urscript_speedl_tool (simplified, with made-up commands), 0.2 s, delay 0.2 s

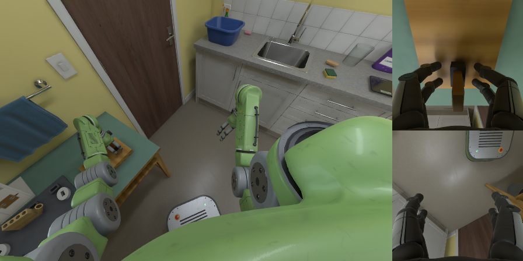R 196 593 376, 0 100 0, -93 0 -36, 126, tips 18 -74 147, 18 74 147, -18 74 147, -18 -74 147. L -514 749 360, -1 100 0, -83 -1 56, 61, tips 18 38 146, 18 -39 146, -18 -38 146, -18 39 146. Base. Camera 811, 0 84 55, 100 0 0

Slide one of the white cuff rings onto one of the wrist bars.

right: speedl(in_tool([0.000, 0.000, 0.000, 0.00, 0.00, 0.00]), a=5)
right: rq_move(0)
right: set_thumb([0.000, 0.000, 0.000])
right: set_index([0.000, 0.000, 0.000])
right: set_middle([0.000, 0.000, 0.000])
right: set_ring([0.000, 0.000, 0.000])
left: speedl(in_tool([0.004, 0.001, -0.164, 0.00, 0.00, 0.00]), a=5)
left: rq_move(128)
left: set_thumb([0.000, 0.000, 0.000])
left: set_index([0.000, 0.000, 0.000])
left: set_middle([0.000, 0.000, 0.000])
left: set_ring([0.000, 0.000, 0.000])
set_base([0.000, 0.000, 0.00])
